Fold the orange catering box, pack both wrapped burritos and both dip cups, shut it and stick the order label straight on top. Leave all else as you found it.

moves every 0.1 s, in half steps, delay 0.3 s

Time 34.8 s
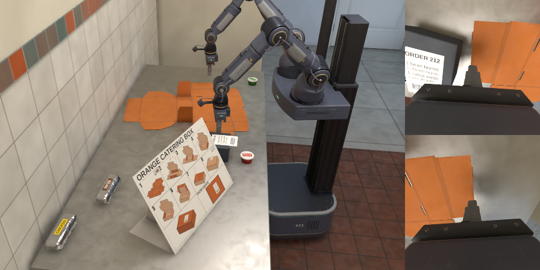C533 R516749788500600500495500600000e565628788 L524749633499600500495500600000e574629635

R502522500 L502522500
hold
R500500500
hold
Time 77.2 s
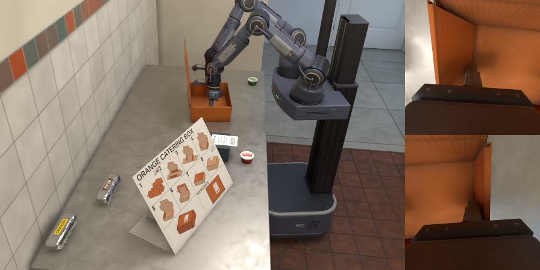C533 R512754740494599509495490599000e558633757 L515754690495599490494510599000e564634678

hold
hold
hold
hold
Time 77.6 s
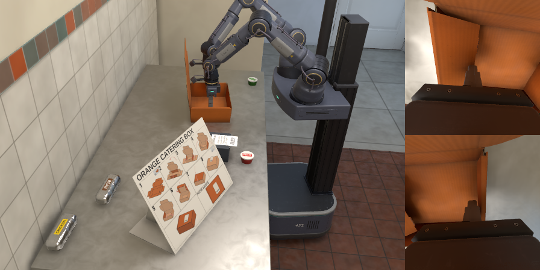C533 R512748738501600500495500600000e558632767 L515748691500600499495501600000e564632668

L502502500
R504500501 L502504500
hold
R502500500 L502500498
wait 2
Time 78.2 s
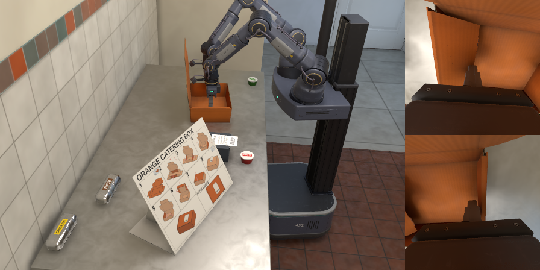C533 R512748738500600500495500600000e558632767 L515748691500600499495501600000e564633669

hold
R504510499506502513500 L501514490492502511500
R506522499513504524500 L500528482485504524500
R508528501516506530500 L503532478480502529500
R506528503516506530500 L501528478481500532500
R503528505514504530500 L501524478486498530500
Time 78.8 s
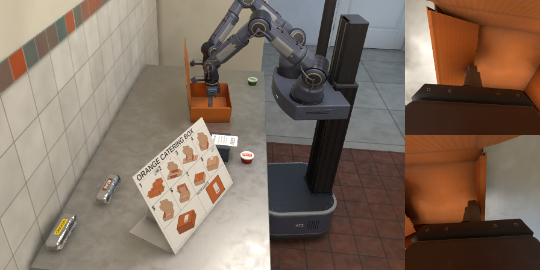C533 R512749738497600501495498600000e559632765 L514749690497600497495503600000e565632670

R501524504512504528500 L501520476489498525500
R501514506507502519500 L501512476494498515500
R501502508 L503504476
R502500512 L503500478
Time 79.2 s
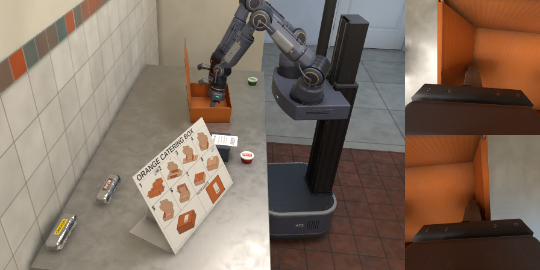C533 R513756739475596513501487599000e563630744 L514756686475596485494514599000e568632687

R502500514 L503498476498500500500
R501500518 L504498472
R503500523 L504500470
L504500474
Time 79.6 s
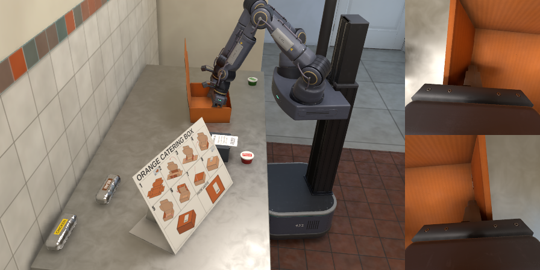C533 R513758739467593515503485599000e566632734 L514757682468593483492515598000e570633693

hold
hold
R503500519
L504502484
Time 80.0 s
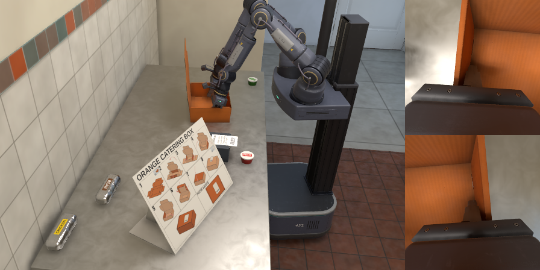C533 R513757740467593514502486599000e566632735 L514757679468593484493515599000e569633691

R504510517 L504510486
R502518512 L504516488
R503520510 L503520490
R503522510 L503524490
R503522508 L503526492
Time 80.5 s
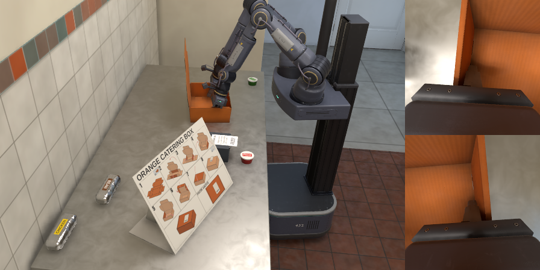C533 R513758740467593514502486599000e566632734 L514757679468593483493515599000e569633691

R503524506 L503526494
R503526505 L503530496
R502528502 L502532498
R502528502 L502532498
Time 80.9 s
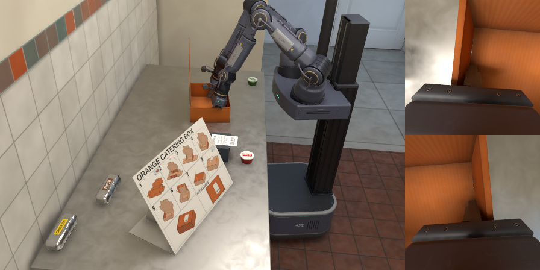C533 R513759740467593516502484599000e565633733 L514759679468593482493516598000e568634692

hold
hold
R500518498 L502520502
R501508496e501506490 L501510504
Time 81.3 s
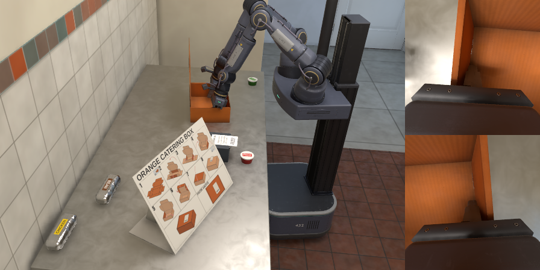C533 R513759740468593516502484599000e565634734 L515759679468593482493517598000e568635692

R501498494 L501498506
R501492490500502500500 L501488510500498500500
R502488484497500490500 L502486516504500488500
R502486484495500479500 L502484516507502479500
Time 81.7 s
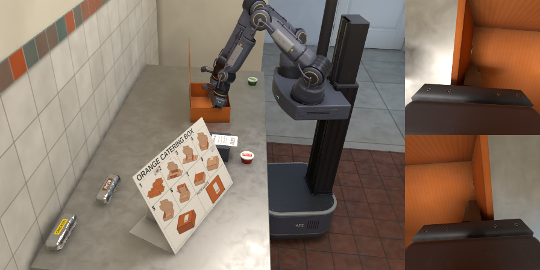C533 R514759740469594516502484599000e565633735 L515759679469593482493517598000e568634692

R499488490496500483500 L501488510506500485500
L501494504503500494500
Le495502489
hold
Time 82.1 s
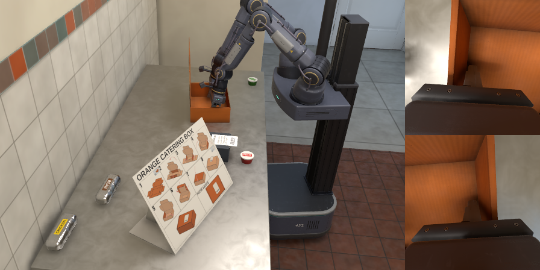C533 R514757737477596514501486599000e562632744 L515757682477596484494515599000e567632684

hold
R506480489490500486540 L502484512508502487540
R507458477482500473540 L503462523515502476540
R505434477480500471540 L503442525520502472540
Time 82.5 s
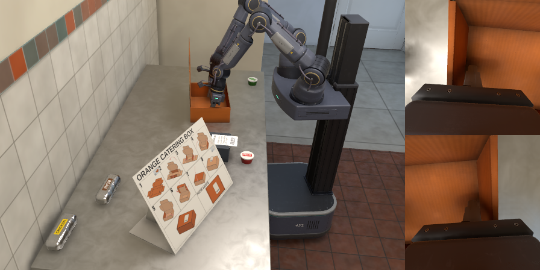C533 R513756737480597514500486599000e561632747 L515756683480597485495514599000e566632680

R509420481483498475540 L505432523518504474540
R515408496490498486540 L507414509512502484540
R526410514497500495540 L509410491505500495540
R553438540500500500528 L520430458502500500538
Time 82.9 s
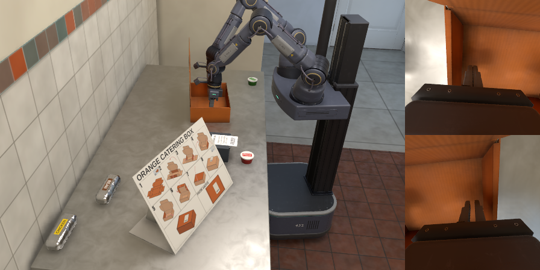C533 R514748733494600504499496600017e560630761 L515749686493600494497505600007e566631668

R575478559 L532464430
R583500568 L537488410
R585506570 L539500405
R587508571 L539506405
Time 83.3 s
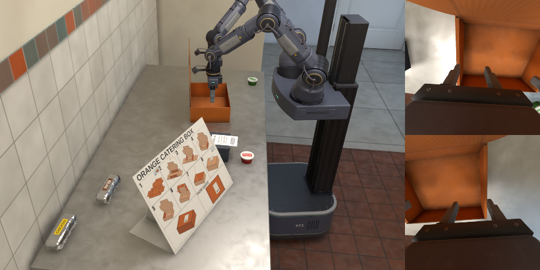C533 R521731736500600500498500600074e569621771 L517732684500600500499500600065e573623659

R585508570 L539506408
R585506568 L541506409
R585506568 L541506407
R587508571 L541504405
